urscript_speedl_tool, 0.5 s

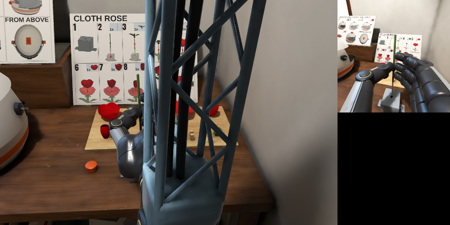R -53 301 450, -23 2 97, 97 1 23, 0, tips 0 -12 175, 30 11 178, 0 11 178, -30 11 178. Base. Camera 482, 1 55 83, 100 -1 0

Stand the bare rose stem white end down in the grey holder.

speedl(in_tool([-0.024, -0.001, 0.000, 0.00, 0.00, 0.00]), a=5)
rq_move(255)
set_thumb([0.000, 0.000, 0.000])
set_index([0.000, 0.000, 0.000])
set_middle([0.000, 0.000, 0.000])
set_ring([0.000, 0.000, 0.000])
set_base([0.000, 0.000, 0.000])
